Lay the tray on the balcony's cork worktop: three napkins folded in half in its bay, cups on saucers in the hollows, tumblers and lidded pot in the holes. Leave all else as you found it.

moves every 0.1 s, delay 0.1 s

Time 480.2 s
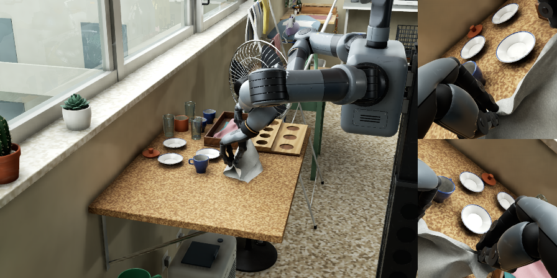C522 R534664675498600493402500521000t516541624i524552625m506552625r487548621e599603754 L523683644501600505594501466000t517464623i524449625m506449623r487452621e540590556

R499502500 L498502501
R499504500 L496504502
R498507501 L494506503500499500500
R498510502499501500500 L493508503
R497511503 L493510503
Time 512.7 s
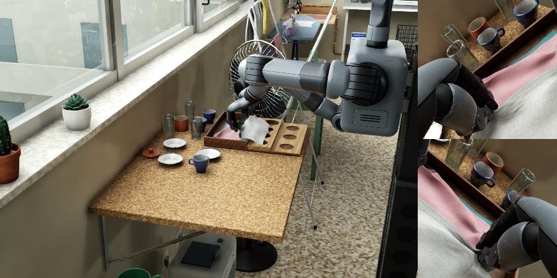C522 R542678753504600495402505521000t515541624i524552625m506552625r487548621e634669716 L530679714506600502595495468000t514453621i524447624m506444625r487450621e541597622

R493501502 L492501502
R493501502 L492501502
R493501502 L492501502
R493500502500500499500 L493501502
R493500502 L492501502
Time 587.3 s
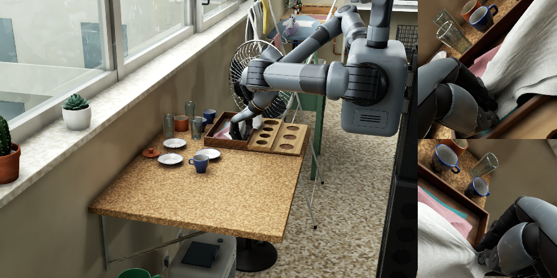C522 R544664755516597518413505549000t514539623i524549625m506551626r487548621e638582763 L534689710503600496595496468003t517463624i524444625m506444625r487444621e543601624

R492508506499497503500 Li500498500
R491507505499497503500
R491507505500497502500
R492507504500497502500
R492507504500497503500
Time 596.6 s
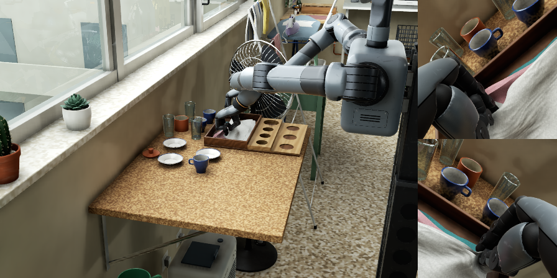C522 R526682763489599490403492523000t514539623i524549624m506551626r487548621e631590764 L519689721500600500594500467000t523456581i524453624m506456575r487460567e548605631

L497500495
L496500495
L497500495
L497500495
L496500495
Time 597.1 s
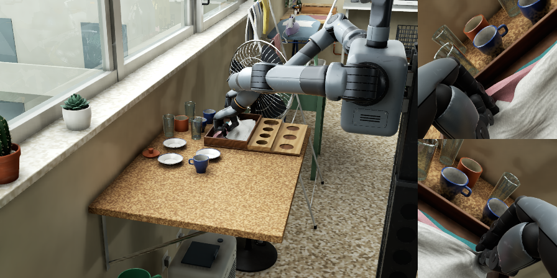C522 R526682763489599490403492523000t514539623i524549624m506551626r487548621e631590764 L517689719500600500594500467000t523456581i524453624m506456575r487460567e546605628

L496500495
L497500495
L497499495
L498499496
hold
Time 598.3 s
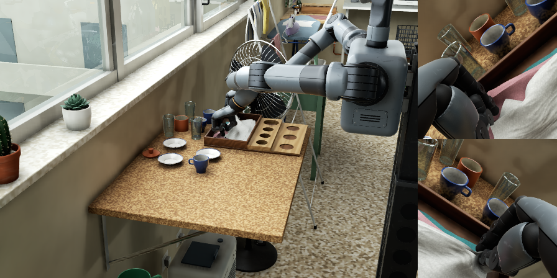C522 R526682763489599490403492523000t514539623i524549624m506551626r487548621e631590764 L515687717500600500594500467000t523456581i524453624m506456575r487460567e544603626

L508497513
L507502511
L505506507
L503508503
L502508501
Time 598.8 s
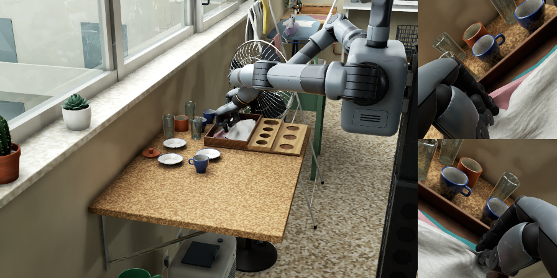C522 R526682764489599490403492523000t514539623i524549624m506551626r487548621e631590764 L519687723500600500594500467000t523456581i524453624m506456575r487460567e548605632

L501506500
L501504500
hold
hold
hold
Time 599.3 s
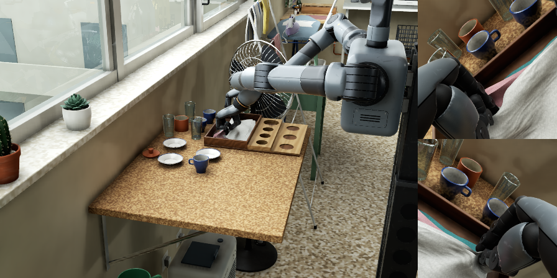C522 R526682763489599490403492523000t514539623i524549624m506551626r487548621e631590764 L519689723500600500594500467000t523456581i524453624m506456575r487460567e549606632

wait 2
L501500499
L501501499
hold
L500502500
hold
L501501499
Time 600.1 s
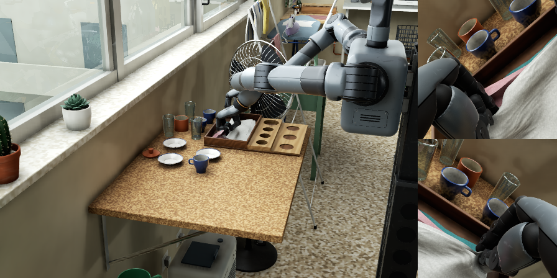C522 R526682763489599490403492523000t514539623i524549624m506551626r487548621e631590764 L519690723500600500594500467000t523456581i523453624m506456575r487460567e549606632

L501501499
Li500501500
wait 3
L500501499
L499501498
L498501496
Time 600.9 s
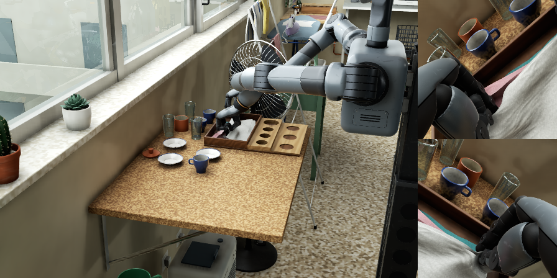C522 R526682763489599490403492523000t514539623i524549624m506551626r487548621e631590764 L519690722500600501594500467000t523456581i523453624m506456575r487460567e548606632

L497502495i500501500
L496501494
L495501493
L494501493
L495502494
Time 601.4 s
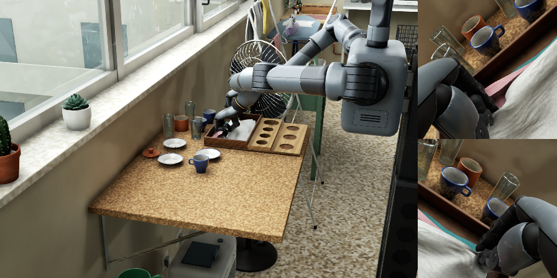C522 R526682763489599490403492523000t514539623i524549624m506551626r487548621e631590764 L517690720500600501594500467000t523456581i523454623m506456575r487460567e546605629

L496502495i500499500
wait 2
Li500498501
hold
L499501498
L498501495
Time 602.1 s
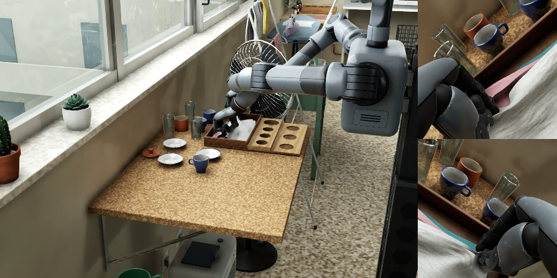C522 R526682764489599490403492523000t514539623i524549624m506551626r487548621e631590764 L517690718500600501594500467000t523457581i523453624m506456575r487460567e546605628

L497501494
L496501493
L496501492
L496501492
L496501493
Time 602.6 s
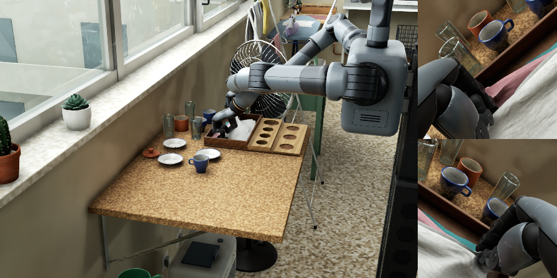C522 R526682763489599490403492523000t514539623i524549624m506551626r487548621e631590764 L515690715500600501594500467000t523456581i524453624m506456575r487460567e544604625

L496501494
L497501494
L497501494
hold
hold
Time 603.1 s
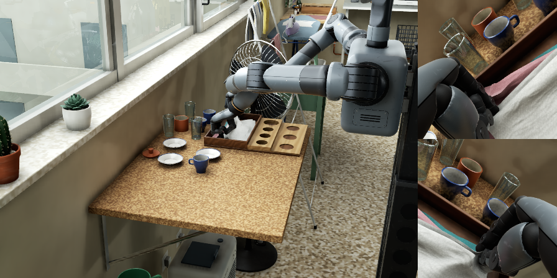C522 R526682763489599490403492523000t514539623i524549624m506551626r487548621e631590764 L514690713500600501594500467000t523456581i524452624m506456575r487460567e542603623

L499502498
hold
Li500501500
L499498498
L499492498
L501482499
L504473499
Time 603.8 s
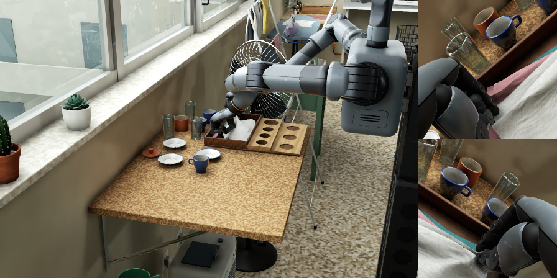C522 R526683764489599490403492523000t514539623i524549624m506551626r487548621e631590764 L514689712500600501594500467000t523456581i523453624m506456575r487460567e542602623

L508470498
L511471498500501499500
L514473497499501497500
L516475497499501496500
L519478498500501496500
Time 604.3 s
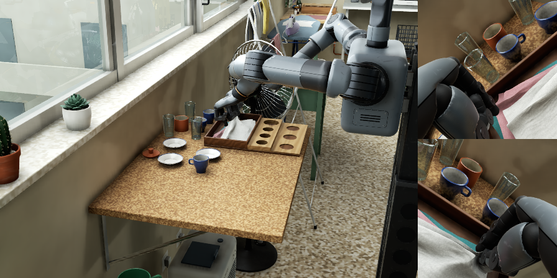C522 R526682763489599490403492523000t514539623i524549624m506551626r487548621e631590764 L518674711502600500594499466000t523456581i523453624m506456575r487460567e540593619

L519482498500500497500
L517486498500500497500
L514490498
L508495499499501499500
L503498500
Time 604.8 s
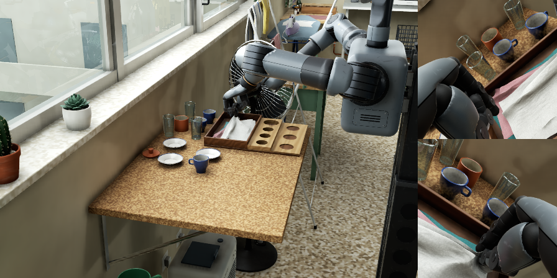C522 R526682763489599490403492523000t514539623i524549624m506551626r487548621e631590764 L528664710507600501594494465000t523456581i523453624m506456575r487460567e539587616

L501499500500500499500
hold
L500500500
hold
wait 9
R500501500t507533484m500487493 L499495491
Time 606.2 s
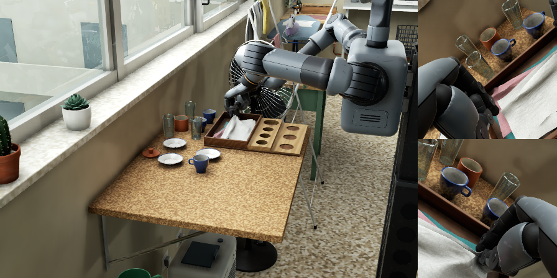C522 R526682763489599490403492523000t514539623i524549624m506551626r487548621e631590764 L529664710508600500593493465000t523456581i523453624m506456575r487460567e539587616

R500503499t506524490i499489495m500493495r500504500 L496489481500499501500
Rt504504497i501507501m500506498r499514501 L493482470500497501500
R501501499t503490500i501515501m500514500r499516500 L492477461500496501500
Rt503487500i502517500m500513499r499511500 L492475457500497501500
R501499499t502485501i501515499m500511499r499508499 L492475457500497501500
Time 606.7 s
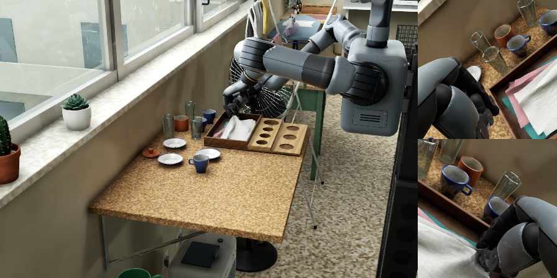C522 R526684763489599490403492523006t516537622i524558625m506560625r486561621e631591764 L526656696506600501595495469000t523456581i523453624m506456575r487460567e536579600

R501499499t500493501i501506500m500505499 L492476458499497501500
R502499500i500501500m500502500 L492476457499497501500
R502498500t500501500 L493477457499497501500
R501497499t500501500 L493477457499496501500
R501496499m500499500 L493476457499496501500
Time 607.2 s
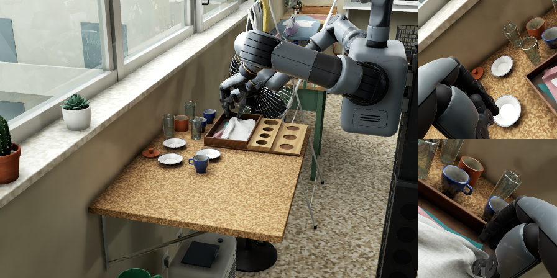C522 R527683763489599490403492523024t517527624i525567625m506567625r486567621e632591764 L522643673503600501597497474000t523456581i523453624m506456575r487460567e538570577

R501494499 L493476456499496500500
R501492498 L493477456499497500500
R501489497 L493477456499497501500
R501485495 L493477456499496501500
R502481494 L493478456499496501500
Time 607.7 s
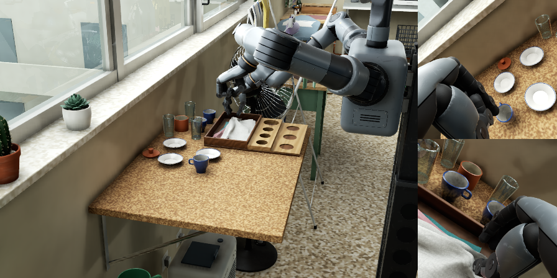C522 R527679762489599490403492523023t517527624i525567625m506566625r486567621e634587764 L518630650501600501598499481000t523456581i523453624m506456575r487460567e548567553

R505476493 L493479456499496501500
R508474491 L494480456499496500500
R509474490 L494481456499496500500
R510475490 L493482455500496500500
R510479492 L493483455500496500500
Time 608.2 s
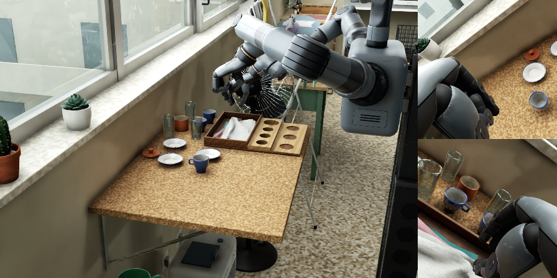C522 R531665758489599491403491523023t517527624i525567625m506566625r486567621e642581762 L515619626500600500599500488000t523456581i523453624m506456575r487460567e565568534

R508484493 L493484454499496500500
R504492496 L493484454499496500500
L493485455500496500500
L493487459500496500500
L494489464499496500500
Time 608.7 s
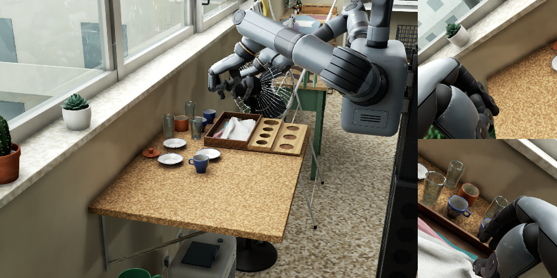C522 R534660755489599491403491523023t517527624i525567625m506566625r486567621e645579761 L512612603500600501600500495000t523456581i523453624m506456575r487460567e580571524

L496492473499497499500
L497495481500498500500
L498497490500499500500
hold
hold
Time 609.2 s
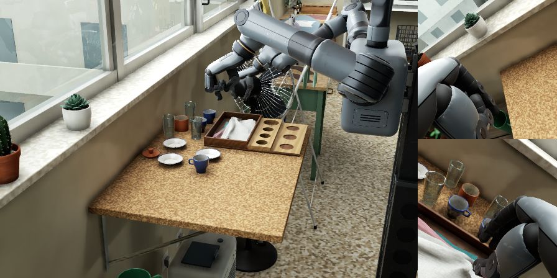C522 R533660755489599491403492523023t517527624i525567625m506566625r486567621e645579761 L510608590500600500600500499000t523456581i523453624m506456575r487460567e590573520

hold
hold
hold
R501497500 L501498500
R501491500e500490499 L500491500e499493500
R500483500e500482500 L500483500e499485500
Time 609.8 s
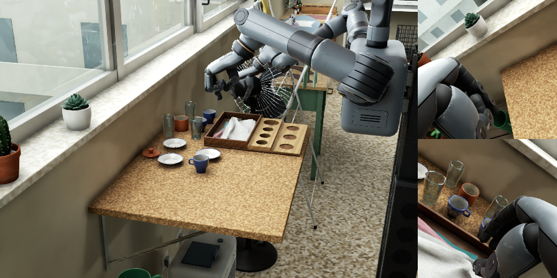C522 R534659755489599491403492523023t517527624i525567625m506566625r486567621e646578761 L510607590500600500600500499000t523456581i523453624m506456575r487460567e589572520

R499476500e500478500 L500477500e499480500
R501476500e501478500 L501476500e499479500
R500477500e501478500 L501478500e500479500
R500484500e498480501 L500484500e501479500
R500493500e498488501 L500493500e501487500
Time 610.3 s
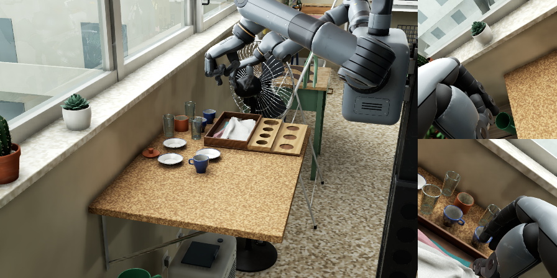C522 R534647755489599491403491523023t517527624i525567625m506566625r486567621e645566761 L510595590500600500600500499000t523456581i523453624m506456575r487460567e589561520

R500499500
hold
hold
hold
hold
R499500499
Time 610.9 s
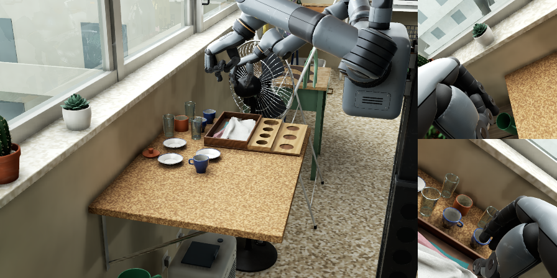C522 R534646755489599490403492523023t517527624i525567625m506566625r486567621e645565761 L510594590500600500600500499000t523456581i523453624m506456575r487460567e589560520

R497502496502498499500
R493506493504497498500
R489509488505496496500
R486511482507495495500
R482513476509494496500e472511503
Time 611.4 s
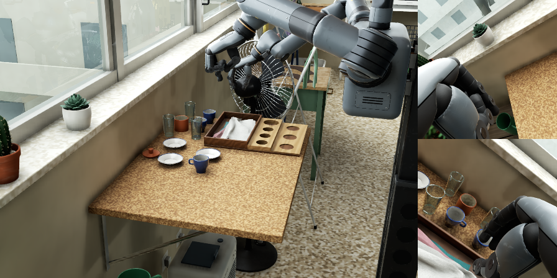C522 R531649753493600495402494519023t517527624i525567625m506566625r486567621e640566762 L510594590500600500600500499000t523456581i523453624m506456575r487460567e589560520

R480515471510493496500e469519503
R478517465509493496500e466524502
R476517458509493498500e462526499
R475516452509493500500e460532495
R476514446508495501500e462539492 Le500501500
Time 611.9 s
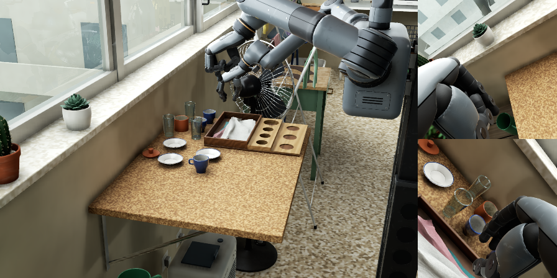C522 R520657736499599512400499506023t517527624i525567625m506566625r486567621e622576763 L510594590500600500600500499000t523456581i523453624m506456575r487460567e589560520

R478511443505497502500e464544488
R480507442503499504500e468547484
R484504443501501505500e472551479
R488500446499504505500e478554475
R492497452497507505500e484553472
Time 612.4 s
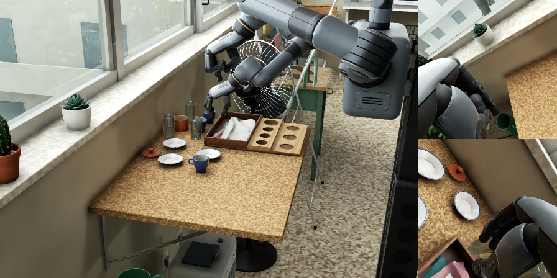C522 R508662703494598520400493503023t517527624i525567625m506566625r486567621e602606752 L510594590500600500600500499000t523456581i523453624m506456575r487460567e589560520

R495495459495510504500e489551469 L500500500
R498494467494512503500e494548467
R502495475494514502500e498544465
R505497483494515500500e501539466
R506498489494514498500e503533468
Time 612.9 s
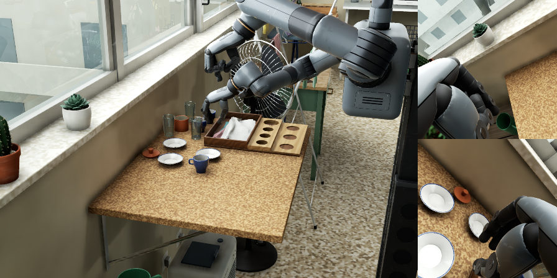C522 R507659684492599511404489526023t517527624i525567625m506566625r486567621e599631734 L510594590500600500600500499000t523456581i523453624m506456575r487460567e589560520

R507499493494514497500e504528470
R508500496495512497500e505522474
R507502498496510497500e505517479
R506502499497508498500e504512484
R504501500498505498500e502507490
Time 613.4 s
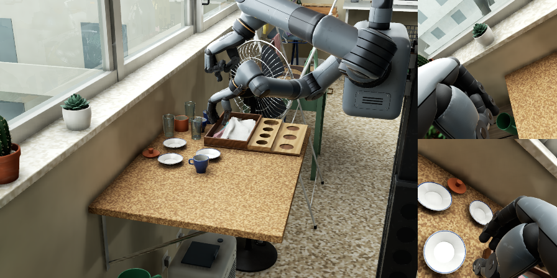C522 R511660682499600501412498548023t517527624i525567625m506566625r486567621e602642721 L510594590500600500600500499000t523456581i523453624m506456575r487460567e589560520

R502500500499503499500
hold
hold
hold
R500500500t500496501i500505502m500503501r500499500
Rt499484502i502518503m500513502r501489493
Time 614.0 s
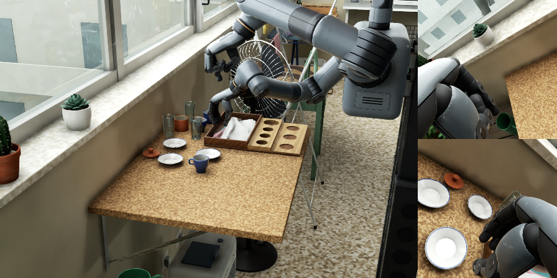C522 R512660682500600500414500551024t517526624i525568625m506567625r486567621e602643720 L510594590500600500600500499000t523456581i523453624m506456575r487460567e589560520

Rt500471501i503528501m500526502r502478477
Rt500467498i503532497m500529501r501475458
Rt501474496i502523496m500527498r500486458
Rm500518497r500495473
Rt500494498r500501488
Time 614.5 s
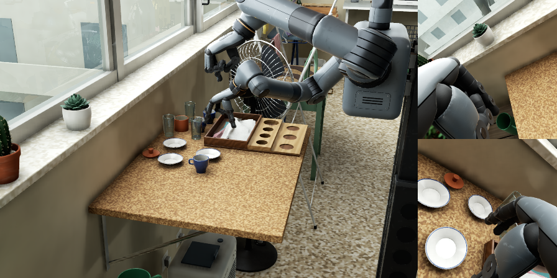C522 R512660682500600500414500551096t517489623i529604624m506603625r487540573e602643720 L510594590500600500600500499000t523456581i523453624m506456575r487460567e589560520

Rm500504499r500500494
R500501500
R495505499500501500500
R490509497500503500500
R486515495501506500500
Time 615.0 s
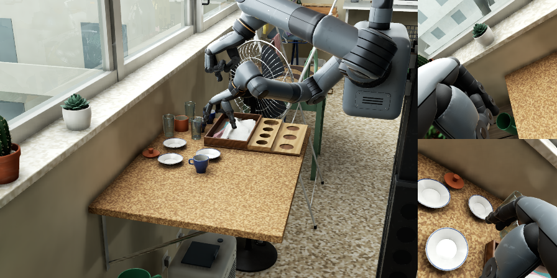C522 R510661681500600500415500552096t517487622i529604624m506607624r487540567e601643719 L510594590500600500600500499000t523456581i523453624m506456575r487460567e589560520

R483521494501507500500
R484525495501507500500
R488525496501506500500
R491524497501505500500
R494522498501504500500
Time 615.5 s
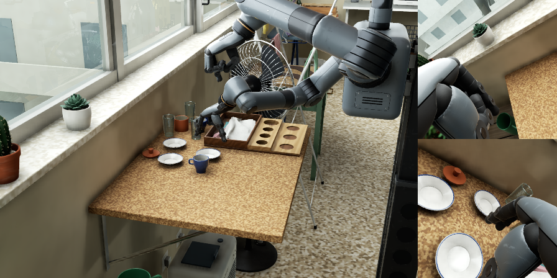C522 R502675678501600502422500563096t517487622i529604624m506607624r487540567e596643711 L510594590500600500600500499000t523456581i523453624m506456575r487460567e589560520

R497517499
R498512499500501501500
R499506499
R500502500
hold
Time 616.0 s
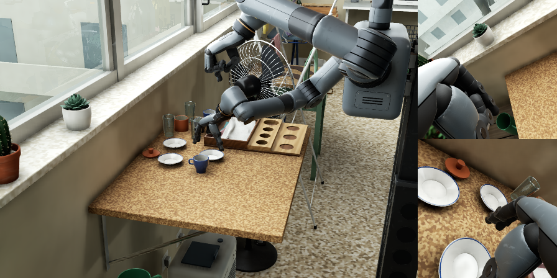C522 R501681678501600502424499564096t517487622i529604624m506607624r487540567e596643709 L510594590500600500600500499000t523456581i523453624m506456575r487460567e589560520

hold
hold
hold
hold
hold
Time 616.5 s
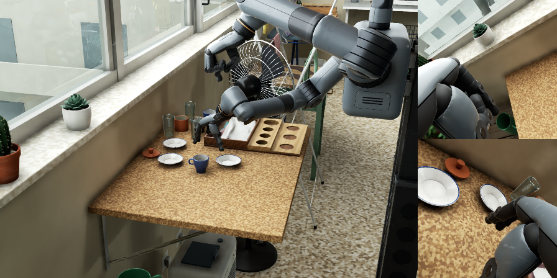C522 R501681678501600502424499564096t517487622i529604624m506607624r487540567e596643709 L510594590500600500600500499000t523456581i523453624m506456575r487460567e589560520

hold
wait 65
R505500496500501500500
R511500492500502500500
R518500487500504500500e505504497
R522499484500505500500
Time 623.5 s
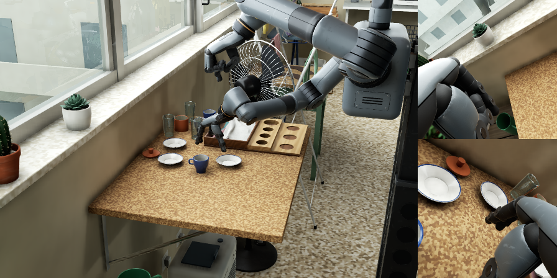C522 R505681675501600502426499567096t517487622i529604624m506607624r487540567e598645708 L510594590500600500600500499000t523456581i523453624m506456575r487460567e589560520

R524499483501504500500
R523500483500504499500
R521500484500504499500
R518500486500504500500
R514500490500503500500
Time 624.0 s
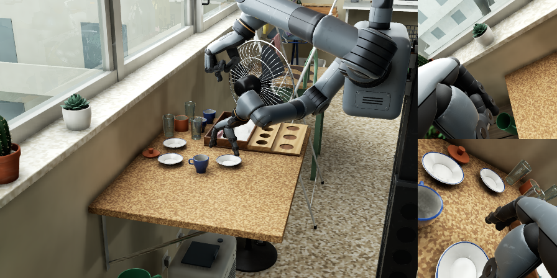C522 R517680666501600502431499573096t517487622i529604624m506607624r487540567e603649704 L510594590500600500600500499000t523456581i523453624m506456575r487460567e589560520

R510500493
R505500496500501499500
hold
hold
hold
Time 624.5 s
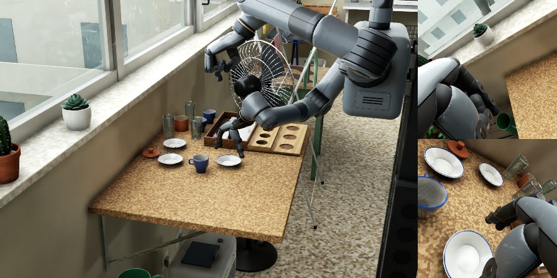C522 R520680664502600502433499574096t517487622i529604624m506607624r487540567e604650703 L510594590500600500600500499000t523456581i523453624m506456575r487460567e589560520

hold
hold
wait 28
R500505501
R499510501
R499513501
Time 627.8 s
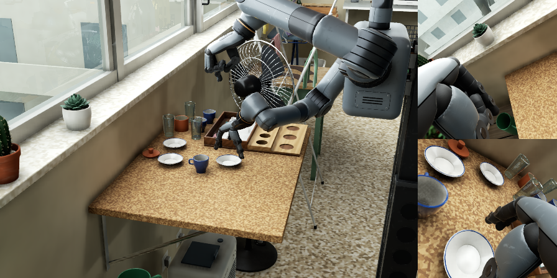C522 R520683665502600502433499574096t517487622i529604624m506607624r487540567e604650703 L510594590500600500600500499000t523456581i523453624m506456575r487460567e589560520

R499513501
R499512500
R500510500
R500506500
hold
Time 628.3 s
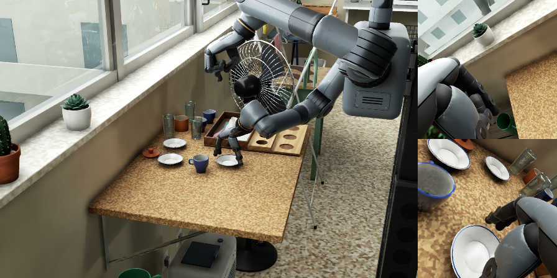C522 R519688665502600502433499574096t517487622i529604624m506607624r487540567e605650703 L510594590500600500600500499000t523456581i523453624m506456575r487460567e589560520

hold
R501500500
hold
R500501500
R500502500e498499503
R500503500
R500504500
R500504500
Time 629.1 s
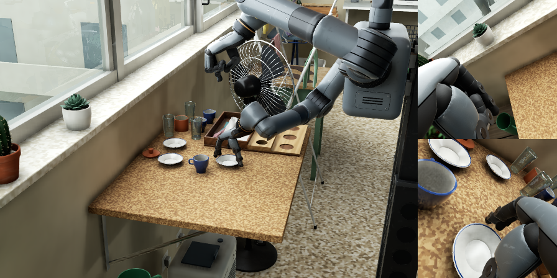C522 R519689665502600502433499574096t517487622i529604624m506607624r487540567e604650703 L510594590500600500600500499000t523456581i523453624m506456575r487460567e589560520

R501503500
R501503500
R500503500
R500503500
R500502500
